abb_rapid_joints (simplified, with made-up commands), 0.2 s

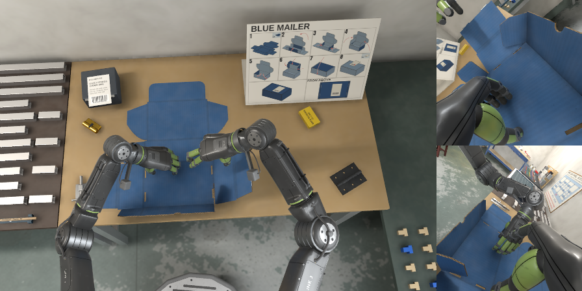R joints 84 22 -62 67 111 -83 -51, 534 -28 177, -2 16 -99, -11 98 16, 88, tips 15 -4 124, 23 98 127, 7 99 125, -10 40 66, -21 39 60. L joints 54 25 -34 77 76 -90 -50, 542 132 21, 0 1 -100, -13 99 1, 53, tips 15 -15 125, 21 -84 126, 4 -82 126, -12 -82 122, -28 -85 109. Torso joints 298. Base. Camera 176 -85 1290, 35 3 -94, 8 -100 0
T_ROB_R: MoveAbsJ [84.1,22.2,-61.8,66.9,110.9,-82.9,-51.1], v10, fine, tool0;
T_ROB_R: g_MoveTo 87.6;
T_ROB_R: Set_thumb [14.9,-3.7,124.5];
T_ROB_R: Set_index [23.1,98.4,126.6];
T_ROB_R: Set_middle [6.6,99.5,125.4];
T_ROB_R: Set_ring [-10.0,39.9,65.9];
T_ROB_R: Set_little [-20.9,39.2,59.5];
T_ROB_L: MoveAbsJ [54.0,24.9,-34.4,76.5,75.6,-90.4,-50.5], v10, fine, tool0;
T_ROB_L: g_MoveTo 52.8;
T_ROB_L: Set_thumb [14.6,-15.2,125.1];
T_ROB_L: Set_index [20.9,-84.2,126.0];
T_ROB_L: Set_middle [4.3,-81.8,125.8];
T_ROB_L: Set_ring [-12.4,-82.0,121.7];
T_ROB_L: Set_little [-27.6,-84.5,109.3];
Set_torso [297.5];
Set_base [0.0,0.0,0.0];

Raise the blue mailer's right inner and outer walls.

T_ROB_R: MoveAbsJ [83.4,20.6,-64.7,65.9,110.0,-80.7,-52.0], v150, fine, tool0;
T_ROB_R: g_MoveTo 68.8;
T_ROB_R: Set_thumb [14.9,7.3,124.5];
T_ROB_R: Set_index [24.1,91.4,125.6];
T_ROB_R: Set_middle [6.6,87.4,125.4];
T_ROB_R: Set_ring [-10.3,40.1,66.1];
T_ROB_R: Set_little [-20.6,39.2,59.6];
T_ROB_L: MoveAbsJ [53.8,28.3,-31.3,81.1,77.2,-91.3,-45.8], v200, fine, tool0;
T_ROB_L: g_MoveTo 56.7;
T_ROB_L: Set_thumb [14.8,-13.1,124.6];
T_ROB_L: Set_index [20.9,-84.2,125.0];
T_ROB_L: Set_middle [4.3,-82.8,125.8];
T_ROB_L: Set_ring [-12.4,-83.0,121.7];
T_ROB_L: Set_little [-27.5,-85.1,109.3];
Set_torso [296.4];
Set_base [0.1,0.1,0.0];
